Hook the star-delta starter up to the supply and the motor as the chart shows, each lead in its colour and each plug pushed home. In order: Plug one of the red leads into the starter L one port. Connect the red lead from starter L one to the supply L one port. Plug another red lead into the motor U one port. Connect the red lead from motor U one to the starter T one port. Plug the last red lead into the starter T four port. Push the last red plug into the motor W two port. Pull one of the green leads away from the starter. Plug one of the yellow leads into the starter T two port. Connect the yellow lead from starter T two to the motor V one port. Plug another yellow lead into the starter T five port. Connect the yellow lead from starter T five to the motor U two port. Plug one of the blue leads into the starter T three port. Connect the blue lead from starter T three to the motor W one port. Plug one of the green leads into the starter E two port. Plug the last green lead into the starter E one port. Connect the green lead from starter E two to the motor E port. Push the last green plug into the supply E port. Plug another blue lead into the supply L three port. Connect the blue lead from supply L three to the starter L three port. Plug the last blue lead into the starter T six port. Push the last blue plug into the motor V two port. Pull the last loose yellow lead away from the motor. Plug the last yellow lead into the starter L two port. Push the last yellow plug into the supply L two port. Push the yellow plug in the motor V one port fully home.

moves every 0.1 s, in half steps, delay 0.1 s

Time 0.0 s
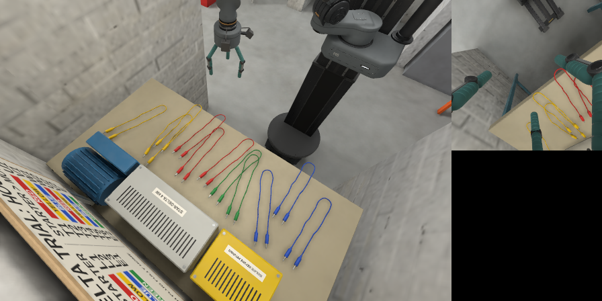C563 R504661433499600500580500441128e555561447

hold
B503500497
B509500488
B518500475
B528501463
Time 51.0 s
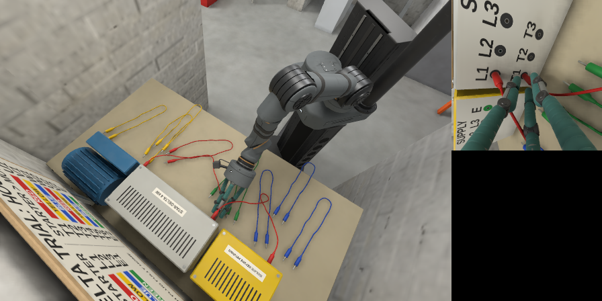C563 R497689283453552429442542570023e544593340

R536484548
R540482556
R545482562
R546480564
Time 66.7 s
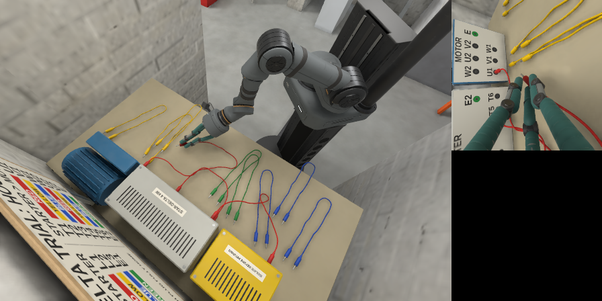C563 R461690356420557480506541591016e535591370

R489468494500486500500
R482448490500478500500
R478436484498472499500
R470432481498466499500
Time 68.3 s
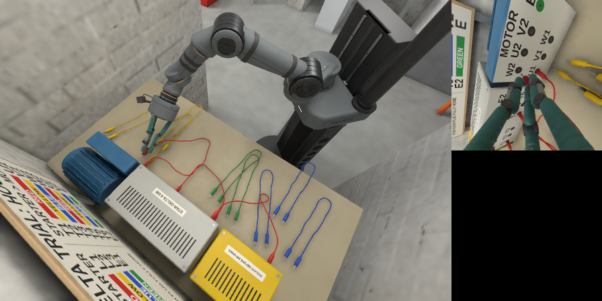C563 R428673339455557431443540571016e504590385

hold
R500500500
hold
hold
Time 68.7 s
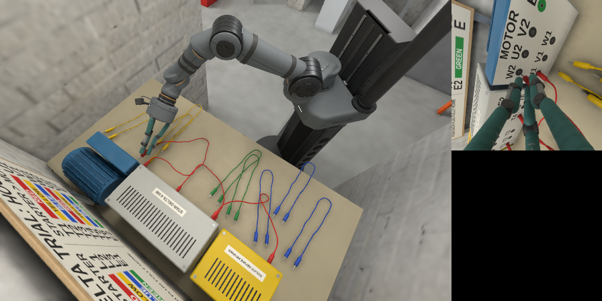C563 R427674338455557431443540571016e503592384

hold
R496500494
R493500489
R493500489
R492500491
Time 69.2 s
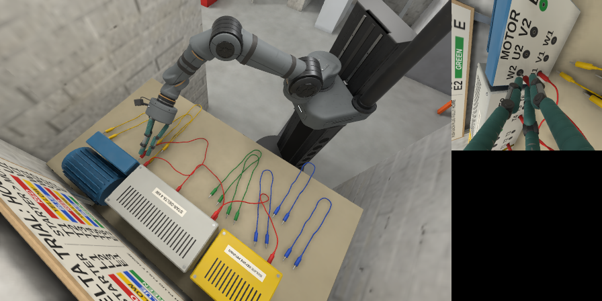C563 R426674336455557431443541571016e503592383

R492500493
R494500492
R496500492
hold
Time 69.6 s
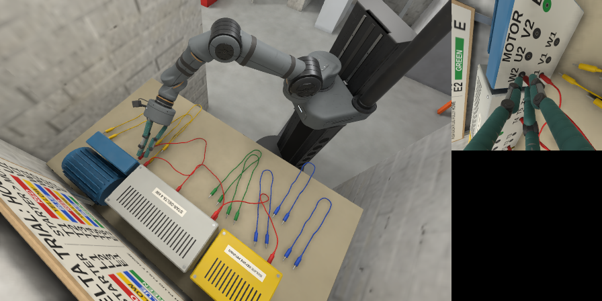C563 R425674335455557431443541571016e502593383

hold
R496500492497500503500
R493500489494500504500
R494500487494500506500
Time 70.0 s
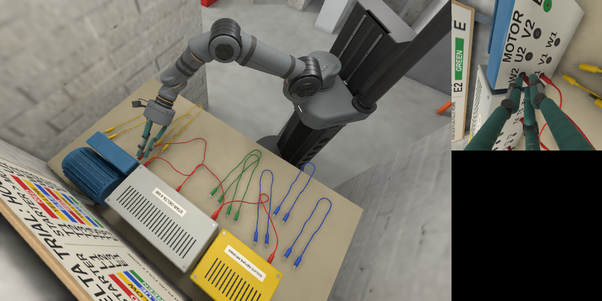C563 R424674335454557431443541571016e502593383

R494498487494500506500
R492498480494500504500
R488498473
R490498473
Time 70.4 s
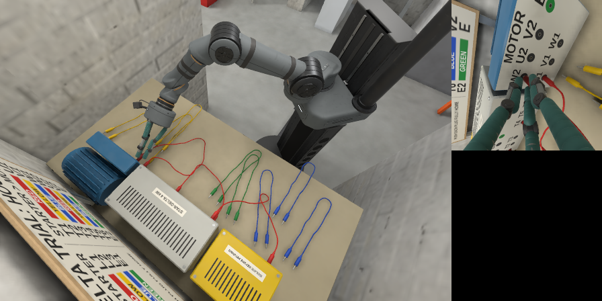C563 R424674334453553430442541570016e502595382

R494500481
R499500491
R500500500
R502500501
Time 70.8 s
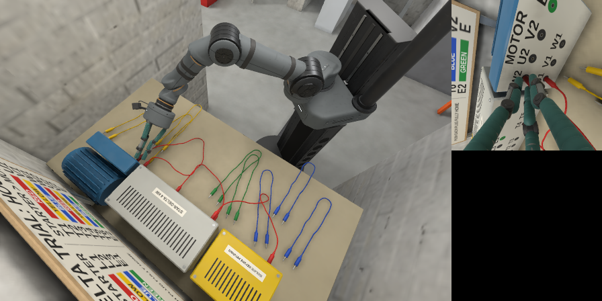C563 R423674333452552430442541570016e502595382

hold
hold
R502498501500498500514
R502498501500498500508
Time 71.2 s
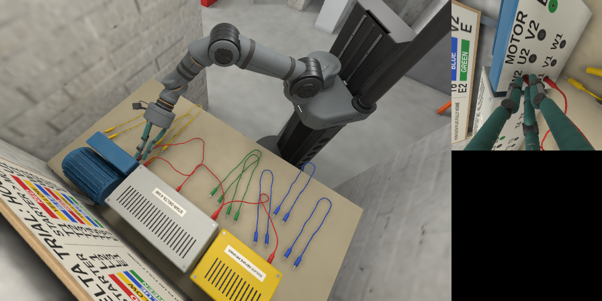C563 R423674333452552429442541570016e502596382

hold
hold
hold
hold
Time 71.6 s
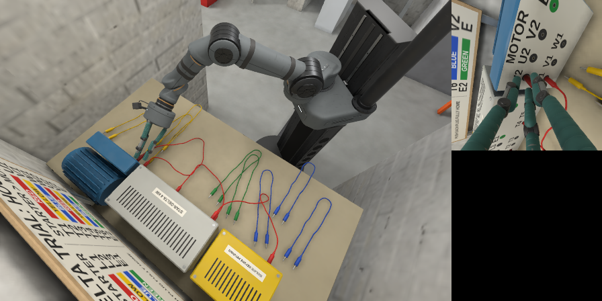C563 R423673333453552429441541569024e502596382

R503494503500500500506
R509480511
R521466520497500501500
R534454524495500502500
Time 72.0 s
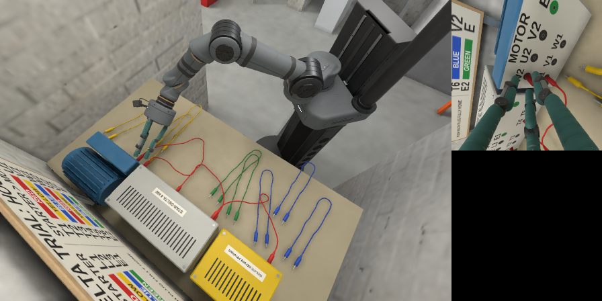C563 R426670335452551429441542569030e504592384

R554452521492500504500
R575452509489500507500
R589464488e565462490
R594482465498498499500
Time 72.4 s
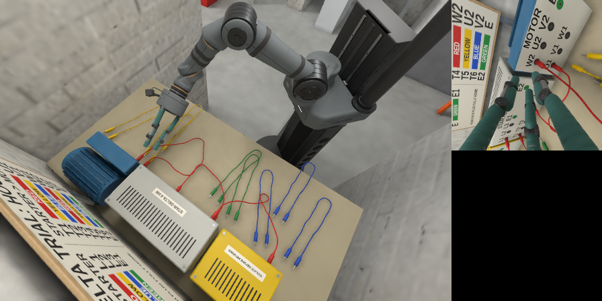C563 R438661338450545426440543567030e512584386

R595494450503498497500
R592498447506498496500
R590500446506498496500
R593502445506498496500
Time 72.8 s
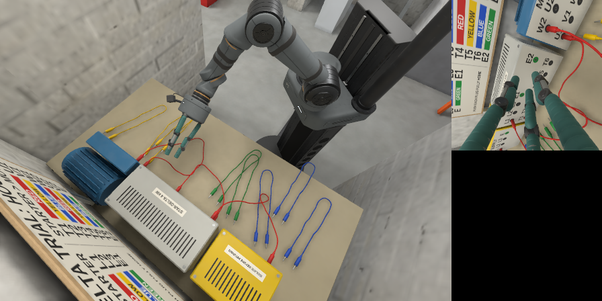C563 R458659328451548427441543568030e526576379

R595504446506500494500
R592504447506500494500
R589514448506498494500
R586530451506498496500
